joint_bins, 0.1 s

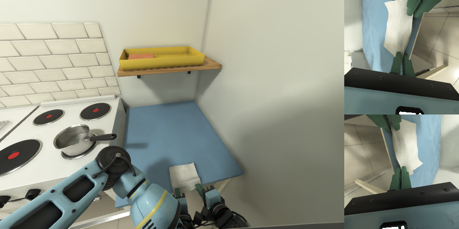R joints -12 19 -25 132 -10 -44 -70, 332 -132 813, 77 28 -57, 56 12 82, 3. L joints 83 -9 -129 109 16 -111 51, 317 -36 813, 82 4 -58, -57 -10 -81, 7. Torso joints 471. Base. Head -3 40. Camera 155 -4 1400, 76 -4 -64, -5 -100 0

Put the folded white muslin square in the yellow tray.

127 129 128 128 128 128 128 1 128 127 129 128 128 127 128 18 128 128 128 128 128 128
